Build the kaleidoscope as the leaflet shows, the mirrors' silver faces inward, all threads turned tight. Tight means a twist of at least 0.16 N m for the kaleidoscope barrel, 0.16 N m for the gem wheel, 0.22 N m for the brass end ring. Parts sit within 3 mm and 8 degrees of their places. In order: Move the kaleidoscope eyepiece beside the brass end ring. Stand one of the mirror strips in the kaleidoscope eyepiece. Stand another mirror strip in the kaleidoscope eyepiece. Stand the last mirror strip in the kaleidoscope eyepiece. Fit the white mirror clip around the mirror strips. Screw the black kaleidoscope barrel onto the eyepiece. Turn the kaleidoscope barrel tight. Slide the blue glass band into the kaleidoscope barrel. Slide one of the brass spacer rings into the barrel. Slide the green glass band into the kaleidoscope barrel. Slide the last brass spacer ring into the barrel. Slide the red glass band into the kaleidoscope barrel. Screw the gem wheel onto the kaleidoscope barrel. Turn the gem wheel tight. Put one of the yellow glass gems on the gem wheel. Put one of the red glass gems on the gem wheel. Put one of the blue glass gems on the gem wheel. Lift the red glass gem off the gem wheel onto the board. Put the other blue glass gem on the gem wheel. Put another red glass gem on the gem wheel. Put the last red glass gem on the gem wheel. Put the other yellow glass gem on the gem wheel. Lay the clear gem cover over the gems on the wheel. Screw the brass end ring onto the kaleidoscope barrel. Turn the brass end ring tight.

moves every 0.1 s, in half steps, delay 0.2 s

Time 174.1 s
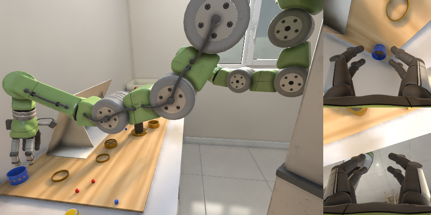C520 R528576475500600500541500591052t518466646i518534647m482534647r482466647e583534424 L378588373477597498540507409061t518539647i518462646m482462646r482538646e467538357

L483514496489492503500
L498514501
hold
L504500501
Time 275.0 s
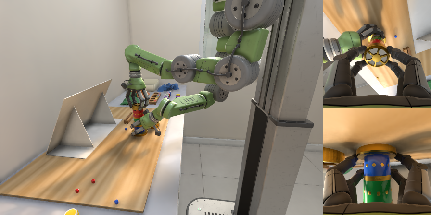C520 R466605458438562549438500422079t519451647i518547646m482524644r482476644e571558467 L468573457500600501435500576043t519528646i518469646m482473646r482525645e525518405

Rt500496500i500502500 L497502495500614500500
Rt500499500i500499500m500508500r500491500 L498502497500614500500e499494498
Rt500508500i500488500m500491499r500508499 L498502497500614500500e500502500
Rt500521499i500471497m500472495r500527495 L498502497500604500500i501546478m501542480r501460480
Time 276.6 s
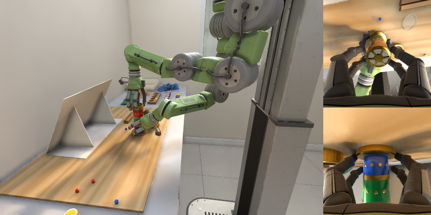C520 R466605458438561549438500422081t518450647i518546647m482537646r482464646e571559467 L468572457500600500512500599060t519539646i518462646m482464646r482538646e524519405

Rt500529496i500458490m500479493r500523492 L502498499500390500500r500498500
Rt500521498i500469495m500492498r500511497 L502498499500390500500t500499500
Rt500512499i500479498m500503501r500501500 L502498499500390500500
Rt500504500i500491500m500513502r500490501 L502500499500390500500
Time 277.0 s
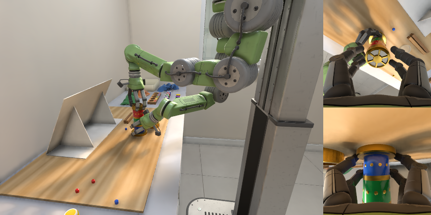C520 R466605458438562549438500421078t518452647i518546646m482523644r482475644e571559467 L468572457500600500434500575060t519538647i518462646m482463646r482538646e524524405

Rt500496500i500503500m500522502r500481502 L502500499500390500500
Rm500518501 L502500499500390500500
Rt500500501i500498501m500506501r500494501 L502498499500388500500
Rt500510500i500486500m500488499r500512498 L502498499499390498500
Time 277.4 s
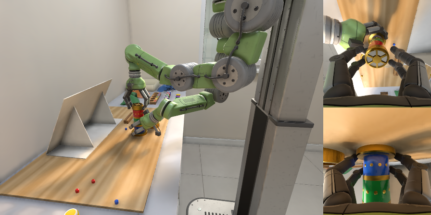C520 R466605458438561549438500422083t519448646i518547646m482542646r482459647e571559467 L468572456500600500400500501060t519538646i518462646m482463646r482538646e524528406

Rt500523499i500469496m500470495r500530494 L502500499499390498500
Rt500534494i500453487m500457486r500542485 L500500500500390500500
Rt500531496i500456489m500471490r500528490 L502500499500390500500
Rt500523498i500465494m500489497r500515496 L502498499500390500500
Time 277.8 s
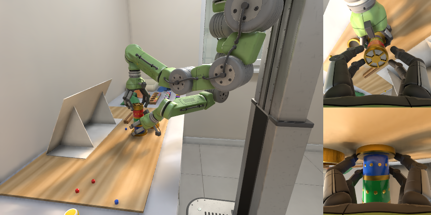C520 R466605458438561549438500422078t519451647i518545646m482523644r482475644e571559467 L468573457500600500432500427059t519538646i518462646m482463646r482538646e523532407

Rt500515499i500476497m500501500r500503499 L503498498500390500500e498504501
Rt500506500i500488500m500511502r500493501 L502498499500390500500
Rt500498500i500499500m500520502r500483502e497500499 L502500499500390500500e498498501
Rt500496500i500503500m500519502r500482502 L502500499500390500500
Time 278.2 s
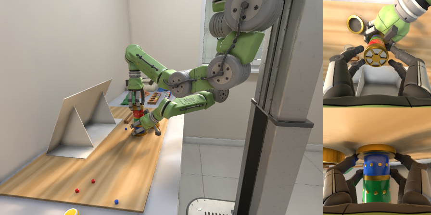C520 R466605458438562549438500422079t519451646i518546646m482526645r482473645e571558467 L468572457500600500509500400059t519538646i518462646m482463646r482538646e522534407

Rt500499501i500500501m500510501r500490501e499504498 L502498499500388500500e500498500
Rt500506500i500491500m500495499r500505499 L502498499500400500500
Rt500519499i500475497m500476495r500524495 L501500497500418500500
Rt500531496i500457490m500460488r500540488 L501500497500446500500t500495500i500505500m500505500r500495500
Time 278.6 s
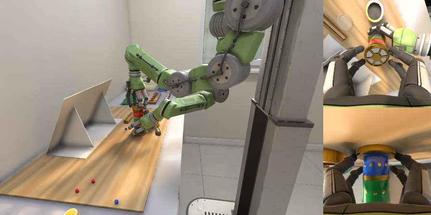C520 R466605458438561549438500422082t519448647i518547647m482541647r482460647e571559467 L468572457500600500578500437059t519538646i518462646m482463646r482538646e522534407

Rt500533495i500453487m500464487r500536487 L502500499500476500500
Rt500526497i500462492m500485496r500518495 Lt500495500r500495500
Rt500518499i500473497m500496500r500506499 Lt500495500i500504500m500505500r500495500
Rt500511500i500482499m500505502r500498501 Lt499500500i500504500r500496500
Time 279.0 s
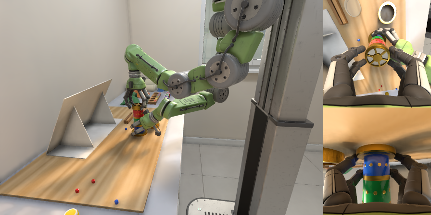C520 R466605458438562549438500421078t519451646i518545646m482523643r482476644e571559467 L468573457500600500591500459051t519533647i518466646m482467646r482533646e522535408

Rt500507500i500488500m500509502r500493501 Lt500501500i500504500m500504500r500495500
Rt500504500i500492500m500511501r500490501 Li500499500m500504500r500496500
Rt500501500i500495500m500510501r500491501 Lt500499500i500501500m500501500r500499500
Ri500496501m500508501r500493501 Lt500486497i500519496m500518495r500482495
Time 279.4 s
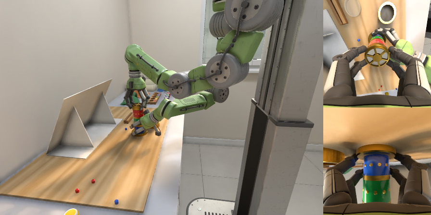C520 R466605458438561549438500422080t519450646i518546646m482531646r482469646e571559467 L468573457500600500591500459049t519533647i518468646m482471646r482530647e522535408

Rt500506501i500489500m500498500r500503500 L502502499500514500500t500473491i500536487m500534486r500465486
Rt500514500i500480499m500487498r500514498e497502499 L502502499501540502500t500466486i500546478m500544477r500455477e503490498
Rt500523498i500467494m500474493r500526493 L502502499500570500500m500542479
Rt500520499i500471496m500483496r500517496 L502502499500592500500t499469487r500459479
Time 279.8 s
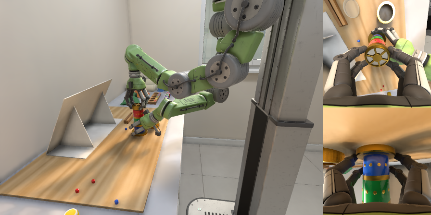C520 R466605458438561549438500422080t519450647i518546647m482532646r482469646e571559467 L468573457500600500585500447044t519530646i518470646m482474645r482526645e522534407

Rt499514500i500479498m500499500r500503499 L502502499500604500500
Rt499509500i500486499m500507502r500496501 L504502500500610500500
Rt500506500i500491500m500511502r500492501 L504502500500610500500
Rt500501501i500497501m500514502r500487502 L503502498500610500500
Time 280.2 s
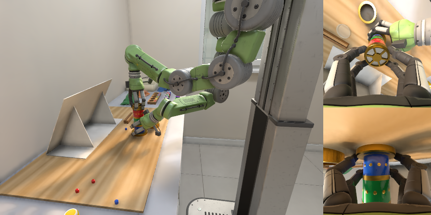C520 R466605458438561549438500422079t519450646i518545646m482525645r482474645e571559467 L468573457500600500525500403043t520529645i518470646m482475645r482525645e523531406

Rt500497500i500503500m500516501r500485501 L502502496500610500500
Rt500501500i500497500m500507500r500494500 L502502496498608501500
Rt500509500i500488500m500493499r500508499 L502502496498610501500
Rt500520499i500472497m500474495r500526495 L502502496498610501500
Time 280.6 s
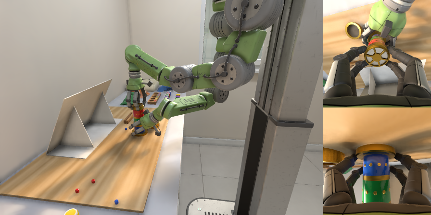C520 R466605458438561549438500422083t519448647i518547646m482541647r482460647e571559467 L468573457500600501446500416043t520529645i518470646m482474645r482525645e523528406

Rt500532496i500455489m500461488r500539487e499502498 L501502494500610500500e502476496
Rt500530496i500457489m500471490r500529489 L501502494500608500500
Rt500523498i500466494m500490497r500512496 L500502493498608501500
Rt500514500i500477498m500501501r500501500 L498502494499610503500
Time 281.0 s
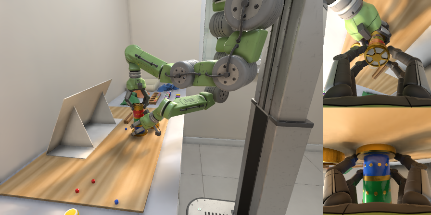C520 R466605458438561549438500421078t519451646i518545646m482522643r482478644e571559467 L468573457501600501401501483043t520529645i518470646m482474645r482525645e524523405

Rt500509500i500485499m500508502r500494501 L500502496501610502500
Rt500505501i500489500m500511502r500490502 L498502494500608500500
Rt500503500i500493500m500511501r500489501e503490501 L497502495498608501500
Rt500501500i500495500m500510501r500491501 L497502495499610503500
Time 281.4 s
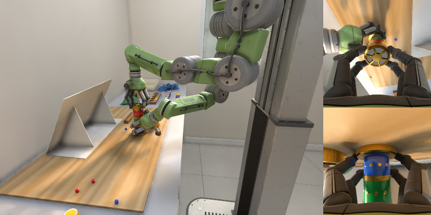C520 R466605458438561549438500422080t519450647i518546646m482528645r482472645e571559467 L468573457501600501421500561043t520529645i518470646m482475645r482525645e524520405

Rt500503500i500493500m500504500r500496500 L498502497501610502500i501545478m501541480r501460481
Rt500508500i500485499m500494499r500506499 L497502495500608500500
Rt500516500i500474497m500482497r500518497 L497502495500608500500
Rt500523499i500465494m500475494r500525494 L498502497501610502500i501546477m501541480r501460480e502498499
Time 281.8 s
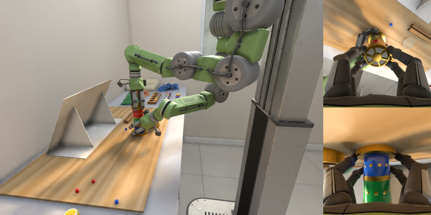C520 R466605458438561549438500422081t519450646i518546646m482535646r482466646e571559467 L468573457501600500492500600043t520529645i518470646m482475645r482525645e525516405

Rt500519499i500470496m500485497r500515497e501498502 L498502497501600502500e502508499
Rt500513499i500479498m500501500r500501499 L499502498501582502500i501545478m501540480r501460481
Rt500507500i500487500m500509502r500493501 L497502499500554500500t499484495i501525492m501522492r501478492
Rt500499500i500499500m500519502r500483502 L497498499498524501500t500499500i500501500m500501500r500499500
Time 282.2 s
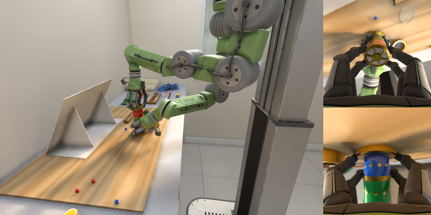C520 R466605458438561549438500422079t519451647i518546646m482524644r482475645e571559467 L468573457500600500560500580043t520529645i518470646m482475645r482525645e525515405

Rt500496500i500503500m500519502r500482502 L497496499t500501500i500499500m500499500r500501500
Rt500498500i500500501m500511500r500490500 Lt500501500i500499500m500499500
Rt500506500i500492500m500496499r500504499 L499498498501484502500t500501500i500499500m500499500r500500499
Rt500518499i500475497m500477496r500523496 L499498498501458502500t500501500i500498500m500498500r500501500
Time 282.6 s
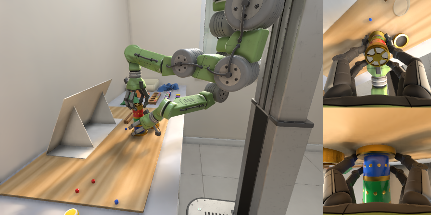C520 R466605458438561549438500422084t519448647i518547646m482542647r482459647e571559467 L468573457500600499569500572048t520532646i518468646m482472646r482529646e525514405

Rt500530496i500458490m500462489r500538489 L497498499500428500500t499505500i500494500m500491500r500508500
Rt500533495i500453487m500464487r500536487 L497498499500404500500t499507500i500495500m500489500r500509501
Rt500526497i500462492m500485496r500517495 L500498500500392500500t499505501m500491501r500508501
Rt500517499i500472496m500497500r500506499 L502498499500386500500t499500501m500497501r500503501
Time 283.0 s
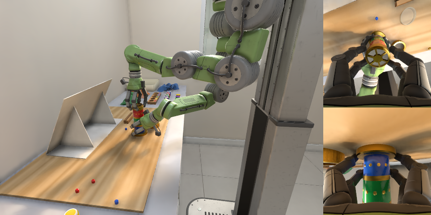C520 R466605458438561549438500422078t519451646i518546646m482522643r482477644e571559467 L468573457500600500527500596058t519537646i518464646m482465646r482535646e524517405

Rt500509500i500484499m500507502r500495501 L502498499500388500500
Rt500501501i500495501m500517503r500485502 L502498499500388500500r500499500
Rt500496501i500503501m500522503r500480502 L502500499500388500500
Rm500516501r500485501 L502500499498388501500r500499500
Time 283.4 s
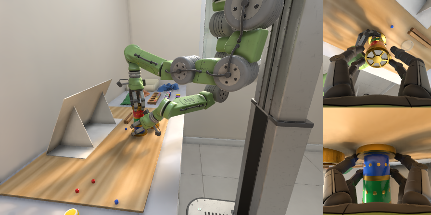C520 R466605458438561549438500422080t519450646i518546646m482529646r482471645e571559467 L468573457500600500446500584059t518538647i518463646m482462647r482539647e524522405

Rt500502500i500496500m500502500r500498500 L502500499500388500500
Rt500514499i500481498m500482497r500518497 L502498499500388500500
Rt500527497i500463493m500464491r500535491 L502500499500388500500
Rt500535494i500451486m500458485r500542485 L502500499500388500500
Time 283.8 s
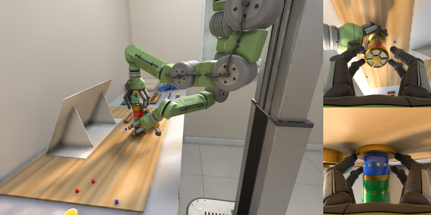C520 R466605458438561549438500422081t519450647i518546646m482538646r482463646e571559467 L468573456500600500401500515059t518537647i518463646m482462647r482538647e524526405

Rt500529496i500458490m500478493r500523493 L502498499500390500500
Rt500521498i500468495m500493499r500510498 L502498499499390498500
Rt500512500i500479499m500503502r500499501 L502500499500388500500
Rt499508500i500486500m500508502r500493501 L502498499500388500500
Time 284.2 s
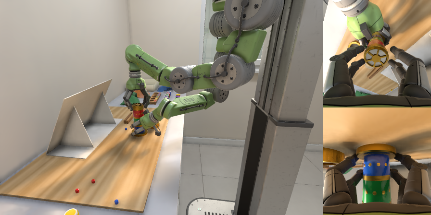C520 R466605458438562549438500421078t519452646i518546646m482522644r482477644e571559467 L468573457500600500423500436059t518537647i518463646m482462647r482538647e523530406

Rt499504500i500490500m500511501r500490501 L502498499500388500500
Rt500502500i500493500m500511501r500489501 L500498500500388500500
Rt500496500i500503500m500516501r500485501 L502500499500388500500e495510503
Rt500501501i500498501m500507501r500494501 L502500499500388500500e498504501
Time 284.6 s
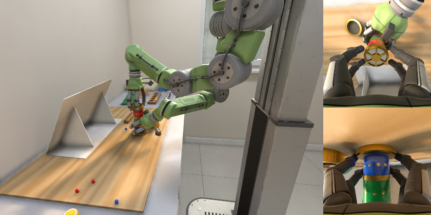C520 R466605458438561549438500422080t518450646i518546646m482533646r482467646e571559467 L468573457500600500498500400059t518537647i518463646m482462647r482538647e522533407

Rt500508500i500490500m500495499r500506499 L502500499500388500500e497500499
Rt500519499i500475497m500477496r500523496 L502498499500390500500e497500499
Rt500530496i500458490m500463489r500537489 L502498499500400500500e499500498
Rt500530496i500456489m500470490 L501500497500418500500
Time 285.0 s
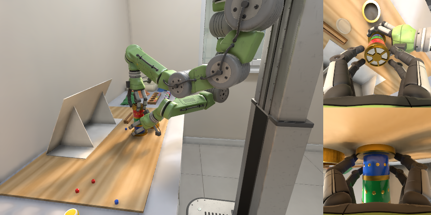C520 R466605458438561549438500422080t519450647i518546646m482531645r482470645e571559467 L468573457500600500573500432059t518537647i518463646m482462647r482538647e522534407

Rt500523498i500466494m500490497r500513496 L501500497500446500500t500495500i500505501m500505500r500495500
Rt500514500i500477498m500501501r500501500 L502500499501476502500
Rt500506501i500489500m500512503r500491502 Lt500495500i500505500m500505500r500495500
Rt500498500i500500501m500521502r500481502 L503500498500500500500t500499500i500505500m500505500r500495500
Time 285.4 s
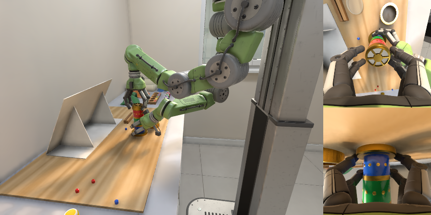C520 R466605458438562549438500422078t519451646i518546646m482523644r482476645e571559467 L468573457500600500595500468052t518534647i518466647m482465647r482535647e522535407

Rt500496500i500503500m500520501r500481501 Li500506500m500505500r500495500
Rt500499500i500501500m500510500r500490500 Li500501500m500505500r500494500
Rt500509500i500488500m500491499r500509499 Lm500505500r500498500
Rt500522499i500471496m500472495r500528495 Lm500506500r500500499
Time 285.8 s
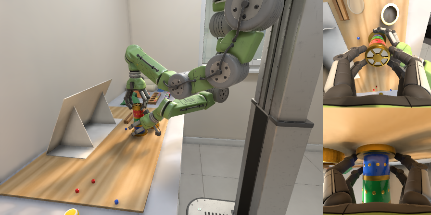C520 R466605458438561549438500422083t519448647i518547646m482543646r482458646e571559467 L468573457500600500595500469049t518534647i518469647m482471647r482530647e522535407

Rt500533495i500454488m500458486r500542486 Lt500493499i500510498m500509498r500490498
Ri500454488m500468489r500532488 L502500499500514500500t500480494i500529490m500526490r500471490
Rt500524497i500464493m500488497r500514496 L502502499500540500500t500468488i500543481m500541480r500456480
Rt500516499i500475497m500499500r500503499 L502502499500568500500t500466486i500545477m500544476r500453476
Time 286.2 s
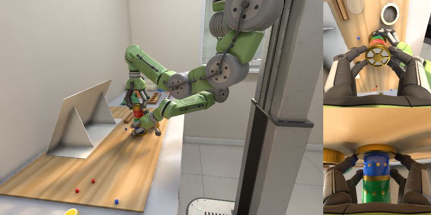C520 R466605458438562549438500421078t519451646i518545646m482522643r482477644e571559467 L468573456500600500594500465045t519532647i518471646m482474646r482529647e522535407

Rt500510500i500483499m500506502r500495501 L502502499500590500500
Rt500506500i500489500m500511502r500490502e499502498 L502500499500602500500r500455477e504482495
Rt500503500i500493500m500512502r500489502 L502500499500606500500t499469488
Rt500501500i500495500m500510501r500491501 L502500499500606500500i500545478
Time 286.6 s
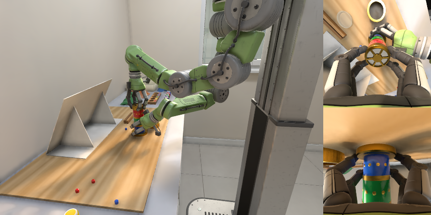C520 R466605458438561549438500422079t519450646i518546646m482527645r482472645e571559467 L468573457500600500555500416042t520529646i518471646m482474646r482527646e523532407

Rt499503500r500496500 L501500497500606500500
Rt499507501i500488500m500497500r500504500 L501500497500606500500
Rt500515500i500478498m500485497r500515497 L501500494500606500500
Rt500522499i500467495m500475494r500525494 L501500494500606500500
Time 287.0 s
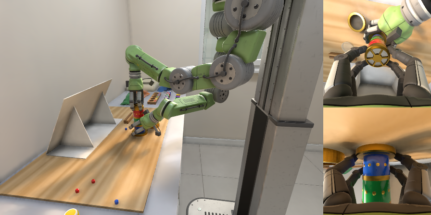C520 R466605458438561549438500422080t518450646i518546646m482536646r482465646e571559467 L468573457500600500477500403042t520529646i518471646m482474646r482527646e523529406

Rt500519499i500470496m500483496r500517496 L500502496500606500500
Rt500522498m500491498r500509498e500502500 L500502496500606500500e501476497
Rt500517499i500477498m500498500r500502500 L500500496500604500500
Rt500513500i500481499m500502501r500498501 L500502496498606501500
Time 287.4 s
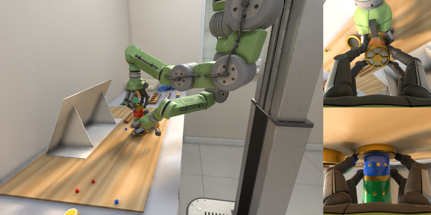C520 R466605458438561549438500422079t518452647i518546646m482523644r482477644e571559467 L468573457500600501414500448042t520529646i518471646m482474646r482527646e524525405

Rt500511500i500484499m500505501r500495501 L500502496498606501500
Rt500509500i500487500m500506501r500494501 L500502496500606500500
Rt500507500i500488500m500506501r500494501 L498502494500606500500
Rt500506500i500489500m500505501r500495501 L497502495501606502500
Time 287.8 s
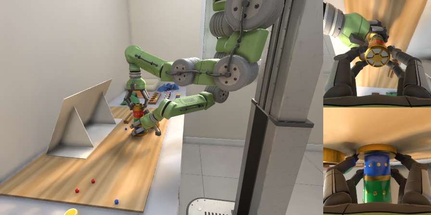C520 R466605458438561549438500422079t518452647i518547646m482527645r482473646e571559467 L468573457501600500403500526042t520529646i518471646m482474646r482527646e524522405

Ri500490500m500504500r500496500 L498502497501604502500
Rr500498500 L498502497498604501500
Rt500508500i500486500m500498500r500503500 L498502497498606501500
Rt500512500i500481499m500492499r500508499 L496502498501592502500
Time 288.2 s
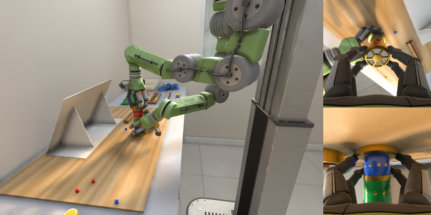C520 R466605458438561549438500422080t518451647i518547646m482533646r482468646e571559467 L469573457501600500450500587042t520529646i518471646m482474646r482527646e525518405

Rt500514499i500477498m500489498r500511497 L498502497501566502500
Rt500513499i500480498m500493498r500506498 L498502497500544500500
Rt500510500i500483499m500501500r500499500 L497502499500528500500i501545478m501543477r501456477
Rt500509500i500486499m500505501r500495501 L497500499499520503500i501545478m501543477r501456477
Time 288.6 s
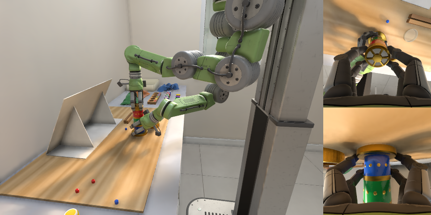C520 R466605458438561549438500422079t518452646i518547646m482525645r482476645e571559467 L469573456501600500502500600042t520529646i518471646m482474646r482527646e525516405

Rt500507500i500488499m500506501r500494501 L497500499499514503500i501545478m501543477r501456477
Rt500506500i500489500m500506501r500495501 L497502499500508500500i501545478m501543477r501456477
Ri500490500m500505501r500496501 L497502499500504500500t498469488i501545478m501543477r501456477
Li502545478m501543477r501456477
